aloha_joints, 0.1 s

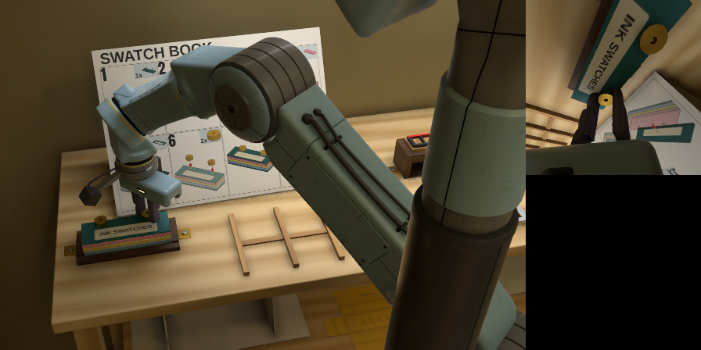R joints -37 51 -3 76 -14 63 62, 566 364 52, 0 1 -100, 71 70 1, 19. Torso joints 425. Base. Camera -272 338 763, 77 -17 -62, -22 -98 0
[-0.652, 0.885, -0.055, 1.318, -0.236, 1.095, 1.077, 0.27, 0.425, 0.000, 0.000, 0.000]

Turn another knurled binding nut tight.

[-0.671, 0.886, -0.092, 1.319, -0.201, 1.096, 1.190, 0.14, 0.425, 0.000, 0.000, 0.000]
